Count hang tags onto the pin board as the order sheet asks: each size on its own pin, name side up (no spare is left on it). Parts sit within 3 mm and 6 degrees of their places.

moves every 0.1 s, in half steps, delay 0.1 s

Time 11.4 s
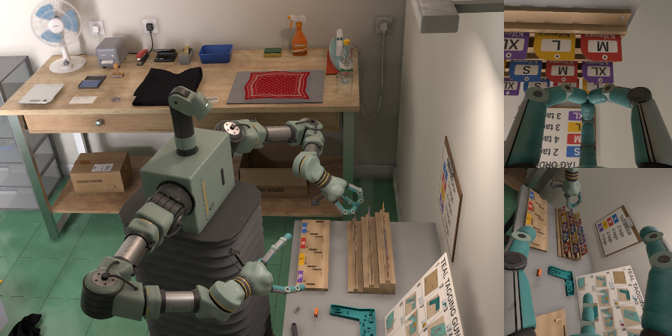C533 R497774553565520574574460446142t500418647i571541647m429541647e392741501 L564815662571570492474536590003t500509633i508495633m492495633e529781736

L498498502
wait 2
Lm506504501
hold
Lm505503501
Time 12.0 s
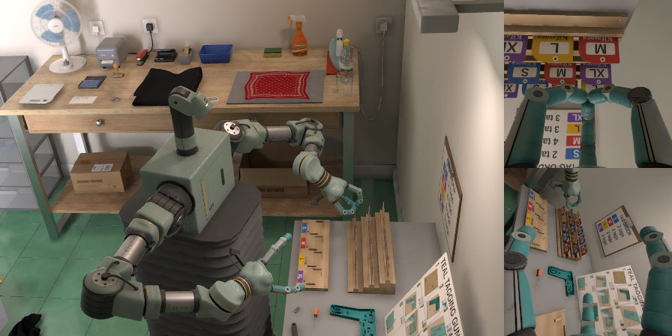C533 R497774553565520574574460446142t500418647i571541647m429541647e392741501 L563815662570571492474536590002t500509633i509495633m493496633e529781736

Lm501501503
Lm500500504
Lm499499504
Lm498499504
Lm497498504
Lm497498504
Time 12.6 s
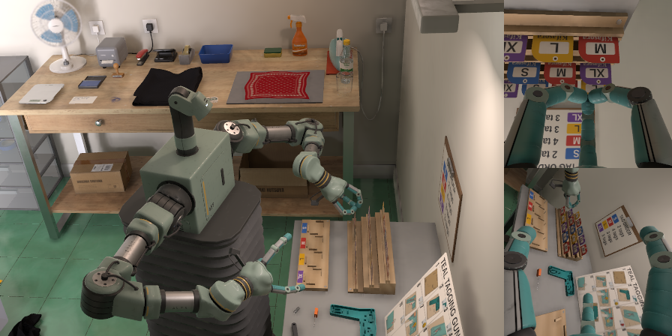C533 R497774553565520574574460446142t500418647i571541647m429541647e392741501 L563815662570571492474536590002t500509633i509495633m493496641e529781736

Lm496498504
Lm497498504
hold
hold
L492516501
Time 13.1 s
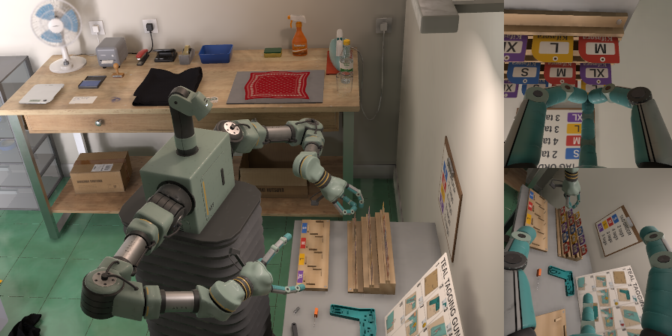C533 R497774553565520574574460446142t500418647i571541647m429541647e392741501 L563815662570571492474536590006t500509633i509495633m488493647e529781736

L488532502
L486550501502502500500
L488556502
L492556501
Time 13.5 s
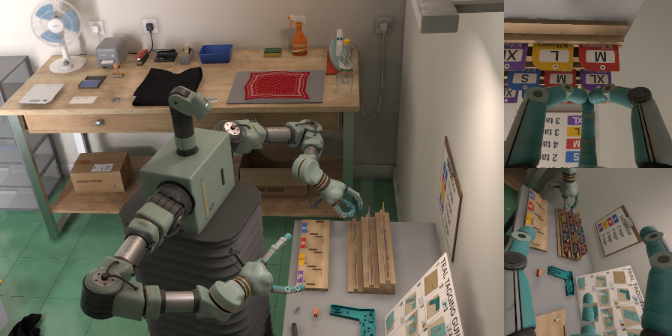C533 R497774553565520574574460446142t500418647i571541647m429541647e392741501 L562819662570571493474535590006t500509633i509495633m488493647e528784736

L494552501
L496544501
L496536503
L498522502
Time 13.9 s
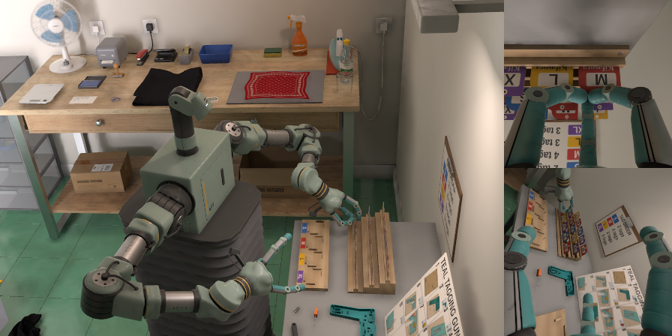C533 R497774553565520574574460446142t500418647i571541647m429541647e392741501 L562829662570571493475535590006t500509633i509495633m489493647e525789736

hold
hold
hold
hold
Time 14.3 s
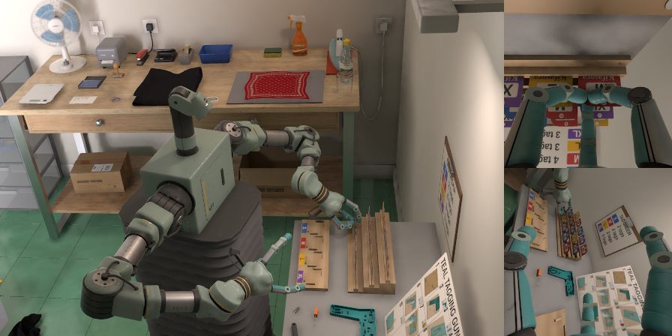C533 R497774553565520574574460446142t500418647i571541647m429541647e392741501 L562831662570571493475535590006t500509633i509495633m489493647e525790737

Lm503502499
hold
Lm503502499
Lm503502499
Lm503502499
Lm503502499
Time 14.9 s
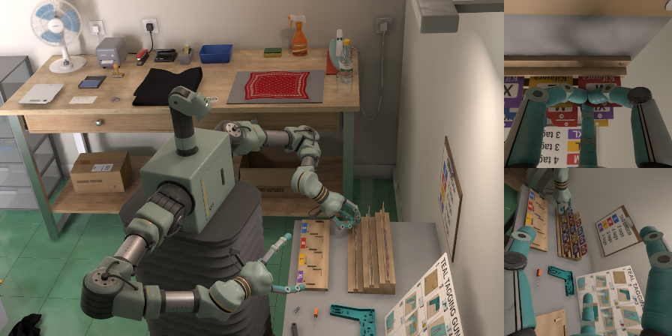C533 R497774553565520574574460446142t500418647i571541647m429541647e392741501 L562831662570571493475535590003t500509633i509495633m492495646e524790737

Lm503502499
Lm504502498
hold
Lm504502498
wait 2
L498490500
L498480500
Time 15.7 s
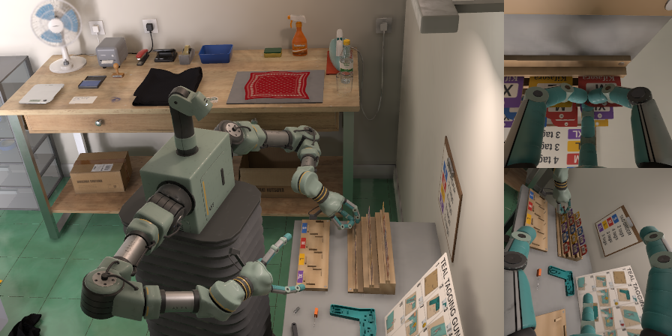C533 R497774553565520574574460446142t500418647i571541647m429541647e392741501 L562831662570571493475535590002t500509633i509495633m494496645e525790737

L498468500
L496458501498500502500
L487454494499502514500
L473456485499504529500
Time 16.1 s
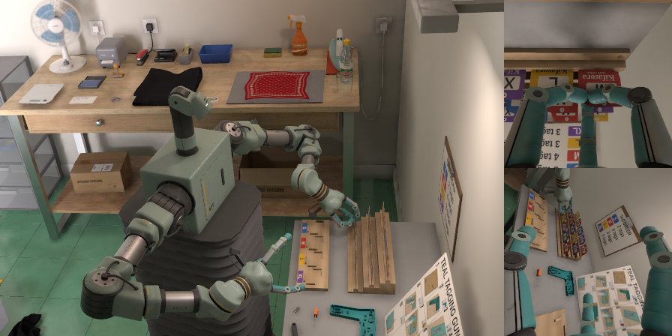C533 R497774553565520574574460446142t500418647i571541647m429541647e392741501 L561827662570571492475535590001t500509633i509496633m494497645e525788736

L456464474501508549500
L445474466502510563500
L442484464504512575500
L442488464503512579500
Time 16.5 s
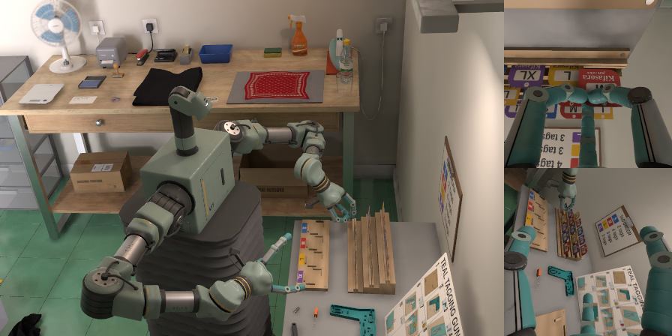C533 R497774553565520574574460446142t500418647i571541647m429541647e392741501 L556822659554584491471529591001t500509633i509496633m494497645e530782734

L444492464503512581500
L445494466501512583500
L447498465501512583500
L447502465501512583500
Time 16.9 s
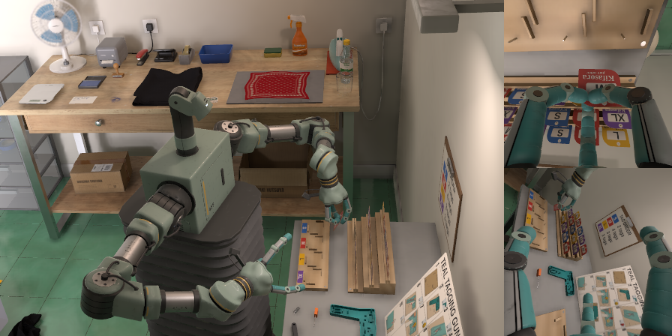C533 R497774553565520574574460446142t500418647i571541647m429541647e392741501 L547822653515598490467514593001t500509633i509496633m494497645e535775728

L447506465501512581500
L447512465501512581500
L447522465500512577500e514532436
L449530467502510573500e510544433
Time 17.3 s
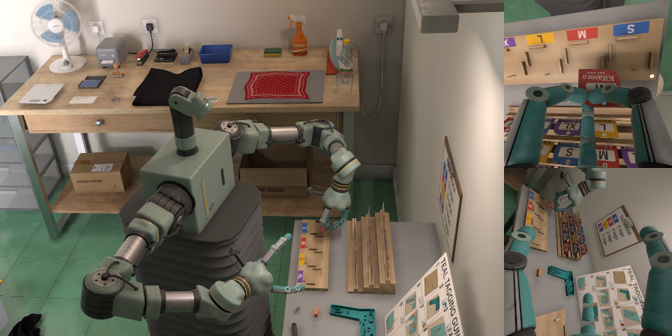C533 R497774553565520574574460446142t500418647i571541647m429541647e392741501 L537823648471595492471499596001t500509633i509496633m494497645e539775721

L458538473501508559500e503548442
L470538483500506543500e500540455
L484528491
L491516498
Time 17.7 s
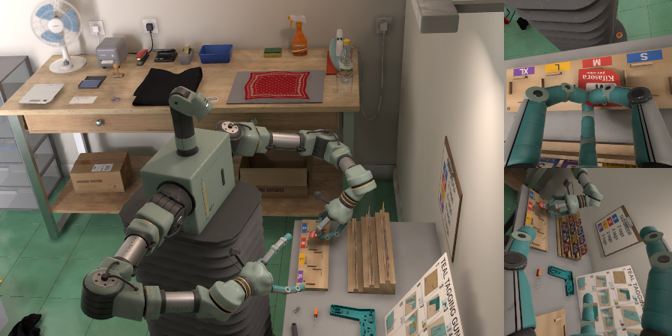C533 R497774553565520574574460446142t500418647i571541647m429541647e392741501 L530828643440580495477490597001t500509633i509496633m494497645e540781712

hold
hold
hold
hold
